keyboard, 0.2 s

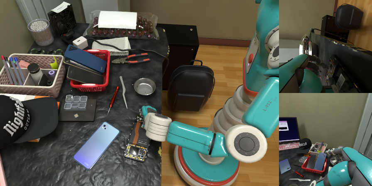R 65 288 687, -17 61 -77, -98 -5 17, 63, tips 10 -8 81, 14 69 82, 3 70 83, -8 70 80, -19 69 68. L 28 624 358, -42 90 14, -24 5 -97, 13, tips 11 -15 72, 11 -47 73, 4 -29 49, -6 -26 43, -14 -26 40. Camera 632, 2 80 60, 100 -2 0

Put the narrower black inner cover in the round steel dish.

L> f1 x1
